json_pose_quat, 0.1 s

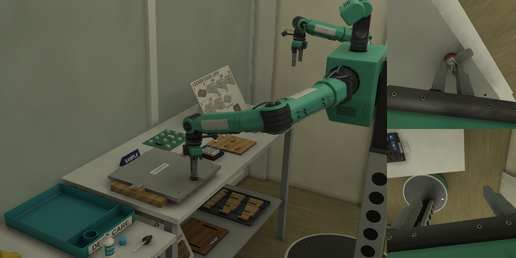R 434 -428 1188, 0 1 -100, 0 -100 -1, 110. L 553 574 947, 0 0 -100, -62 79 0, 17. Base. Camera -286 2186 1887, 43 -82 -38, -89 -46 0
{"right": {"position": [0.434, -0.428, 1.188], "rotation": [0.003, -1.000, 0.000, -0.002], "gripper": 0.110}, "left": {"position": [0.553, 0.574, 0.947], "rotation": [0.000, -0.327, 0.945, 0.002], "gripper": 0.017}, "base": [0.000, 0.000, 0.000]}

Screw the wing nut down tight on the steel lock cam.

{"right": {"position": [0.434, -0.428, 1.187]}, "left": {"position": [0.553, 0.573, 0.947], "rotation": [0.000, -0.137, 0.991, 0.001]}}
